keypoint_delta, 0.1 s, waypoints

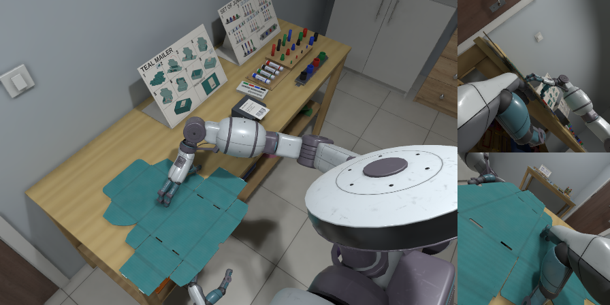R -156 1138 720, -2 100 2, -57 0 -82, 119, tips 22 -45 130, 30 160 131, 6 161 131. L -20 1151 410, 46 -2 89, 87 19 -45, 75, tips 21 -10 153, 30 -105 154, 6 -106 154. Base. Camera 1920, 2 79 62, 100 -2 0

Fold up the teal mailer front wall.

R500516499500498503499500503t501500500i500499501m500500500 L473414511519505478519513499t500500500i500499500m500500500 B500500500
